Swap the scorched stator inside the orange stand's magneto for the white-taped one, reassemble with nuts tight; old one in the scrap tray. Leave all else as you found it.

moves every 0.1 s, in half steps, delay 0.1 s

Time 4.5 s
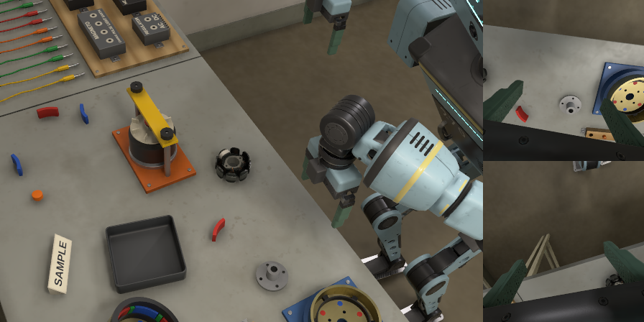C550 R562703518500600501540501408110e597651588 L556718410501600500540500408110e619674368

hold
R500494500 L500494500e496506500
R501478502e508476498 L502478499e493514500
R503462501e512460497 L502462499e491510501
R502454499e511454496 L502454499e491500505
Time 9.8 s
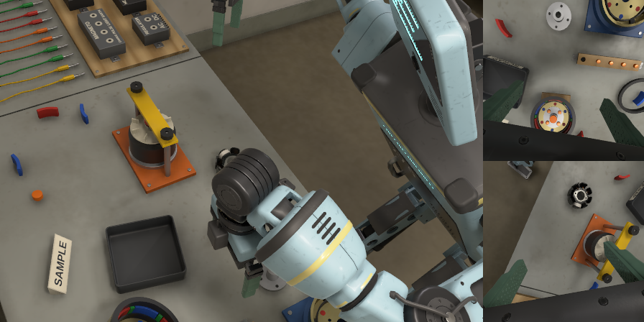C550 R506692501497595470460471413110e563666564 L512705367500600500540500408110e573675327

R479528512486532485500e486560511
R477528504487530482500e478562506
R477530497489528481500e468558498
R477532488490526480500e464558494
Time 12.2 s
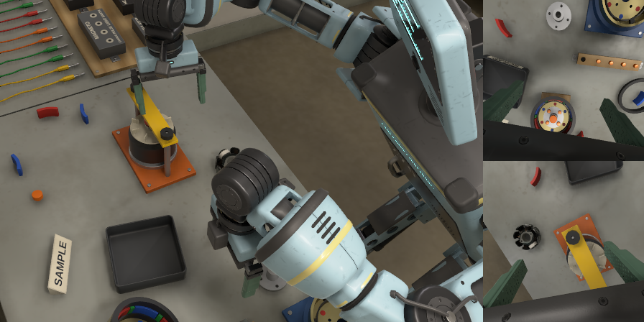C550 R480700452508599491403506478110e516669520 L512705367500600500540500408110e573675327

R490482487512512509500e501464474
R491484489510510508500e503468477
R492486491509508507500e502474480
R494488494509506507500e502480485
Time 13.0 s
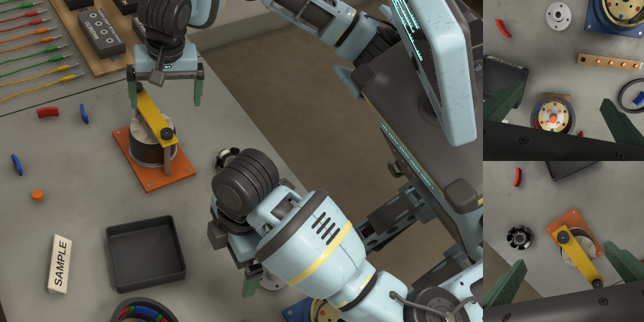C550 R478696450500600500401500487110e516660513 L512705367500600500540500408110e573675327

hold
R500510500501500502460
R501524502501498502460
R499540503500498500460
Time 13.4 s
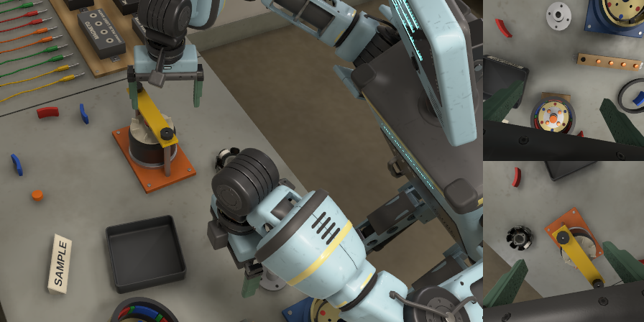C550 R478699450500600500401500487093e516661514 L512705367500600500540500408110e573675327

R499552503500500500460
R501558502500500500465
R500556500
R500554500
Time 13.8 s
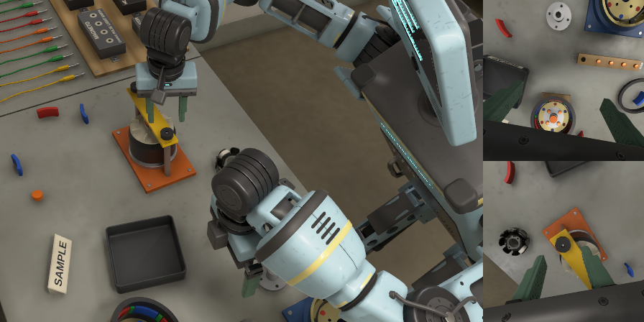C550 R478711450500600500401500486044e515666516 L512705367500600500540500408110e573675327

R500550500e497518507
R500538500e499512505
R500524500e499506503
R500516500
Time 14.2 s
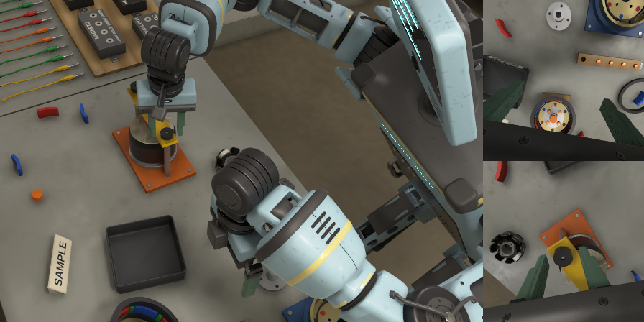C550 R478719450500600500401500487044e514669517 L512705367500600500540500408110e573675327

R500510500
hold
hold
R500500500
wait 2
R500498500
R500498500500500500460
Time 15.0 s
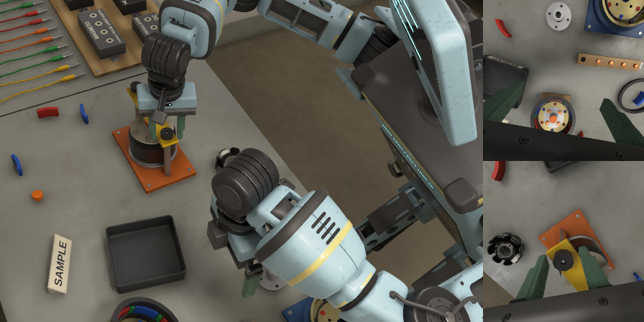C550 R478720450500600500401500487044e514670517 L512705367500600500540500408110e573675327

R500498500500500500460
R500498500500500500460
R500498500500500500473
R500498500500492500500
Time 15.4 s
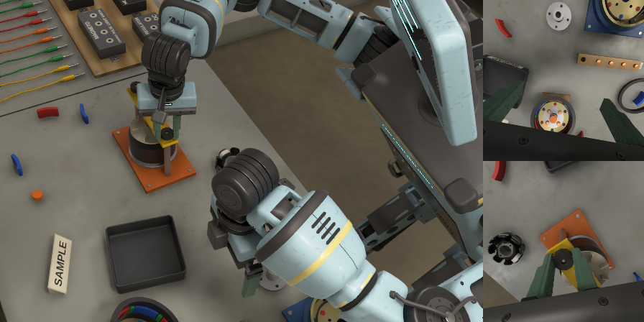C550 R478720450500600500401500487025e514669517 L512705367500600500540500408110e573675327

R500498500500452500500
R500498500500406500500e498508501
R500498500502386499500
R500498500502382499500e498502497
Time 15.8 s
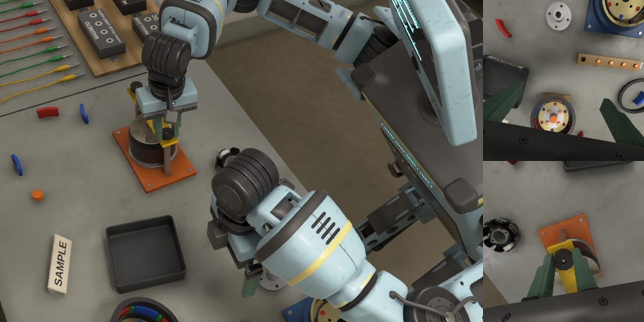C550 R478720450499600500418499443025e514671517 L512705367500600500540500408110e573675327

R500498500502382499500
R500498500503382498500
R500498500503382498500e498504497
R500498500503380498500
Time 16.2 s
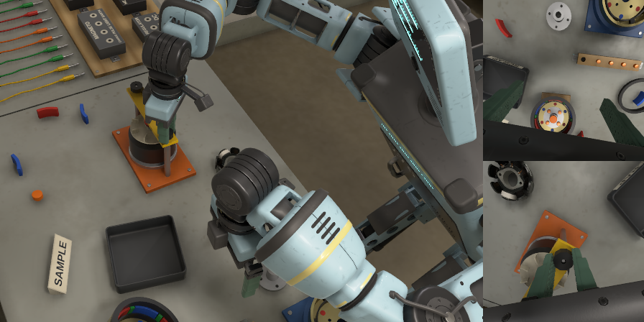C550 R478720450499600499491499400025e514673518 L512705368500600500540500408110e573675327

R500498500504380500500
R500498500503384501500e497504495
R500498500503382501500
R499498498503382501500
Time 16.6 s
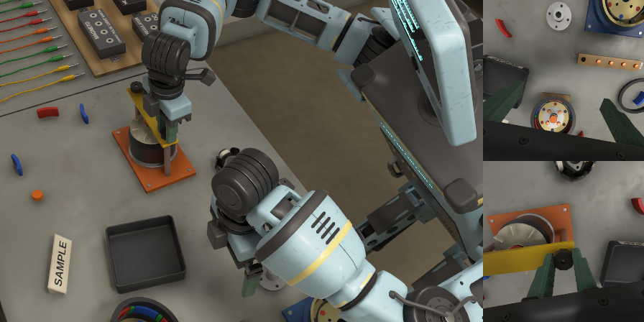C550 R478720450500600499572499431025e513674518 L512705368500600500540500408110e573675327

R499498498503380501500e498504497
R499498498503382501500
R499498498503382501500e499502498
R499498498503382501500
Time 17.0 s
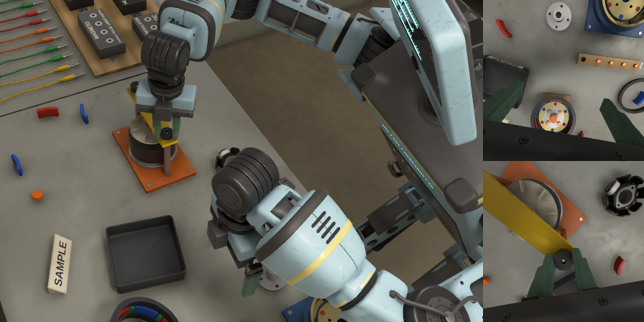C550 R478720450500600499599500512025e513676517 L512705368500600500540500408110e573675327

R499498498503380501500e500502500
R499498498503382501500
R499498498503382501500
R499498498503382501500e501498497
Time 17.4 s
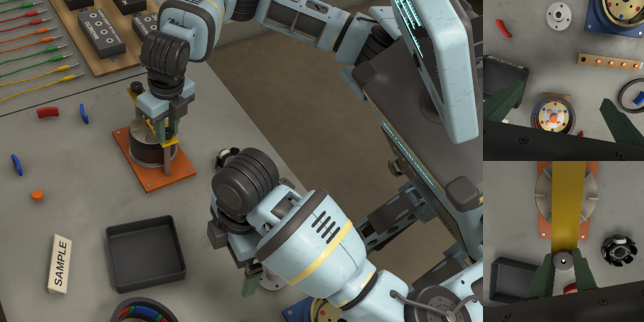C550 R478720450500600500553500585025e513677517 L512705368500600500540500408110e573674327

R499498498503382501500
R500498500503382501500
R501498497503380501500e498502497
R501498497503388501500
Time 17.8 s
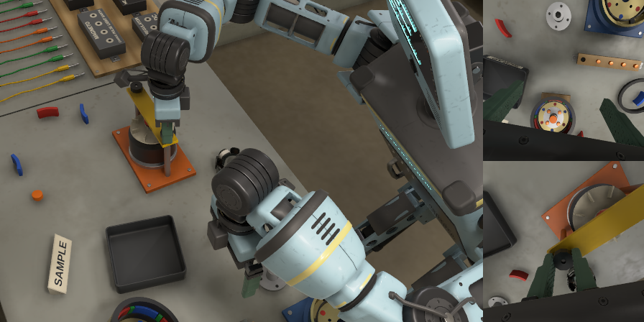C550 R478720450500600499468501595025e513678517 L512705368500600500540500408110e573675327

R499498498503416501500
R499498498501452502519
R499498498501478502500
hold
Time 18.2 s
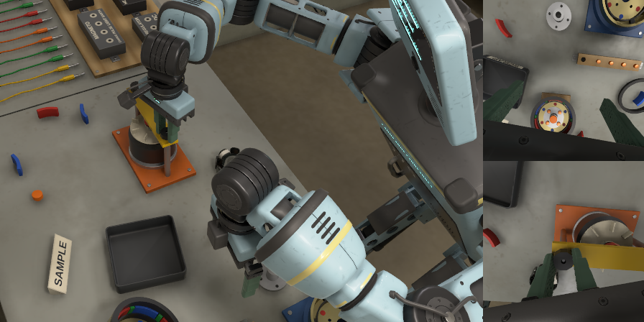C550 R478720450500600499423500564042e512679517 L512705367500600500540500408110e573675327

hold
R501502502500508500500
R501500502500548500500e502494503
R500500500500592500500
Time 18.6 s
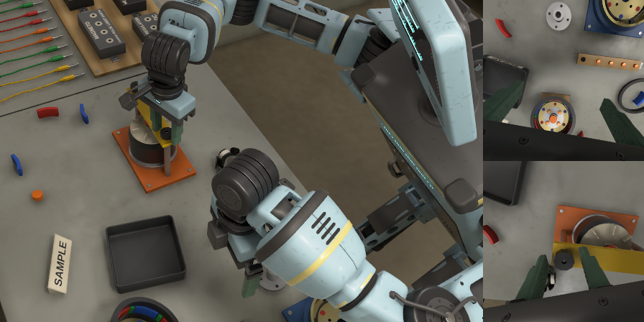C550 R478720450500600500433500575044e512678517 L512705367500600500540500408110e573674327

R500500500500612500500e503490501
R500502500500614500500
R500498500498614501500
R500498500498614501500e502496503
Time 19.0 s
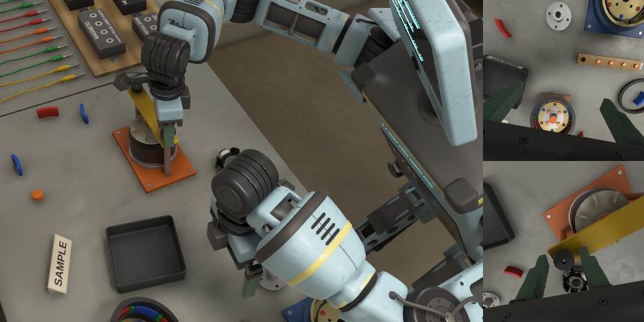C550 R478720450500600500501500600044e513677517 L512705367500600500540500408110e573675327

R501502502500614500500
R500500500500614500500e502488499
R500502500500614500500
R500498500498614501500
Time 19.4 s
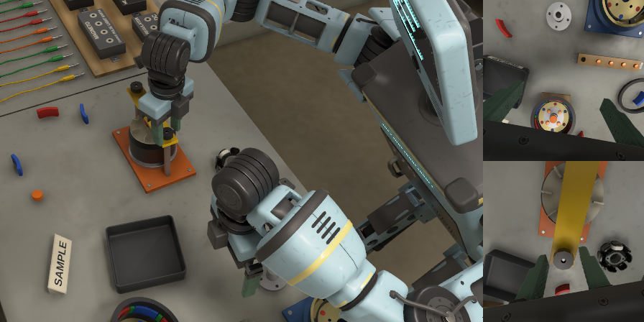C550 R478720450500600500583500556044e513676517 L512705367500600500540500408110e573675327

R500500500498614501500e501496502
R500500500500614500500
R500500500500612500500e501492497
R500502500500614500500
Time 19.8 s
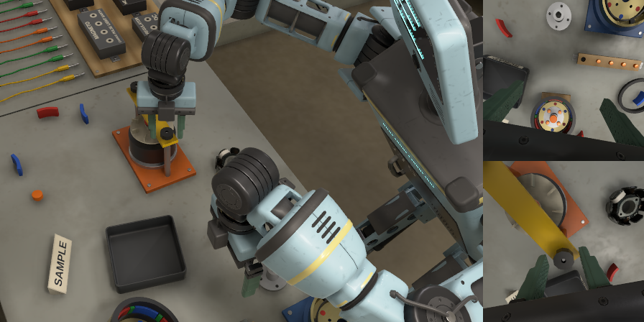C550 R478720450500600500599500485044e513675517 L512705368500600500540500408110e573675327

R500500500498614501500e502490499
R500498500498612501500
R500500500500614500500
R500500500500610500500e501490497
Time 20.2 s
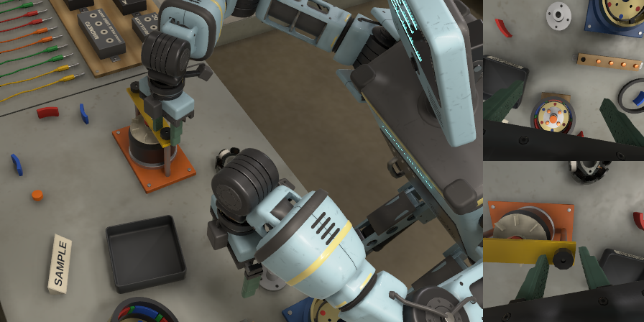C550 R478720450500600500554500416044e513673517 L512705367500600500540500408110e573675327

R500500500498582501500
R500498500498546501460
R500500500500520500460
R500500500500506500461
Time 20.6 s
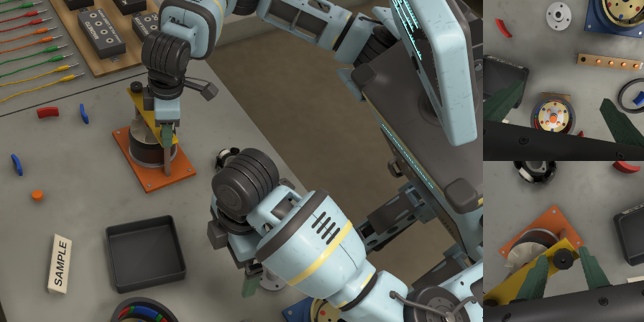C550 R478720450500600500504500400031e514672517 L512705368500600500540500408110e573675327

hold
R500500500500492500500
R500500500500452500500
R500500500502410499500
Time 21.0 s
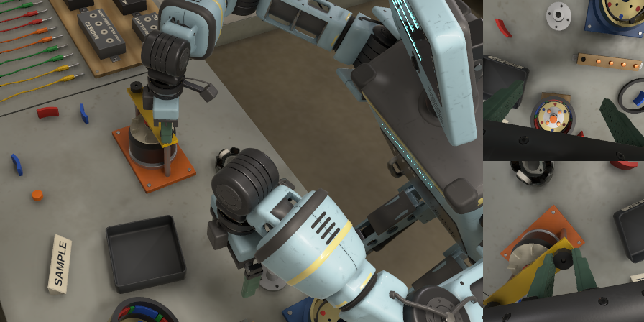C550 R478720450500600500510500400025e514673517 L512705367500600500540500408110e573675327

R500500500502390499500e499502498
R500500500502386499500
R500500500502384499500
R500500500502384499500
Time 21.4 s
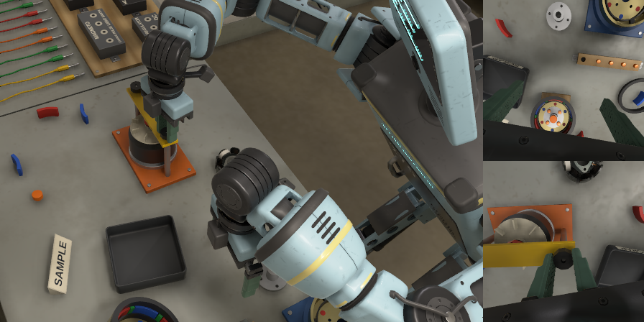C550 R478720450500600499579500439025e513674518 L512705367500600500540500408110e573675327

R500500500503386501500e498504497
R500500500503386501500
R500500500503386501500e499502498
R500500500503386501500
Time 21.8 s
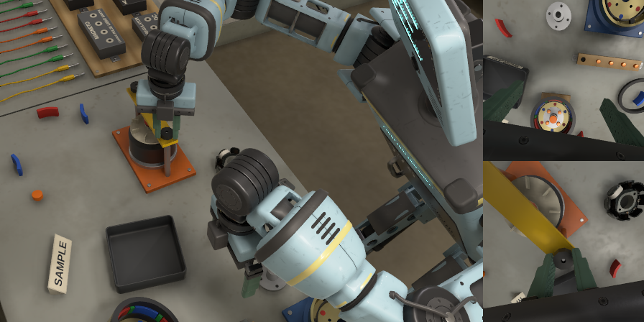C550 R478720450500600499595500530025e513676518 L512705367500600500540500408110e573675327

R500500500503386501500
R500500500503386501500e499502498
R499500498503386501500
R499500498503386501500
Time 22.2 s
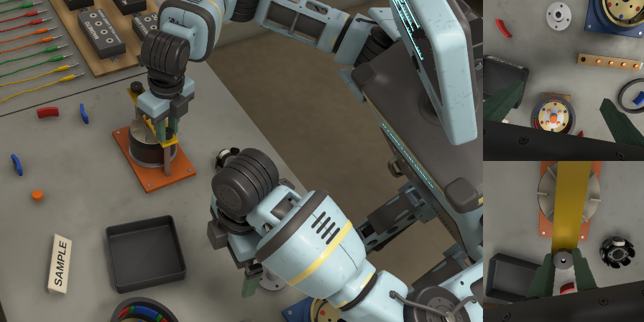C550 R478719450500600499539501592025e513677517 L512705368500600500540500408110e573674327

R499500498503386501500
R499500498503384501500e501498497
R499500498503386501500
R499500498503392501500
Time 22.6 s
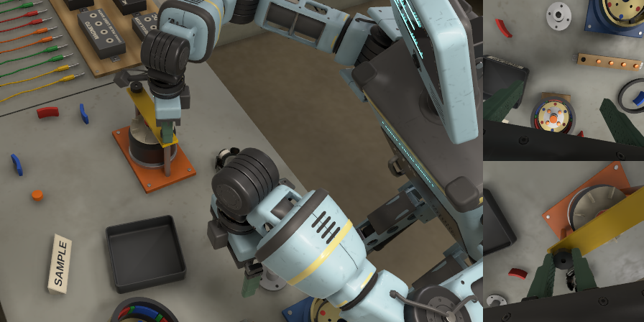C550 R478719450500600499456501590025e513678517 L512706368501600500540500408110e573675327

R499500498501420502500
R499500498501452502519e501498502
R499500498501478502500
hold
